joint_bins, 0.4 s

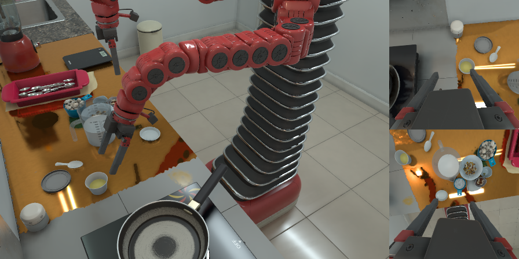R joints 36 37 -29 5 20 -39 46, 648 -66 275, 0 0 -100, -27 -96 0, 80. L joints 52 32 -31 0 -2 -22 12, 803 225 160, 49 0 -87, 1 -100 0, 80. Torso joints 690. Camera 907 871 799, -39 -65 -66, -85 52 0

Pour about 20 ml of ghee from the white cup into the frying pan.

128 128 128 128 128 128 128 255 96 127 140 120 114 141 143 255 128
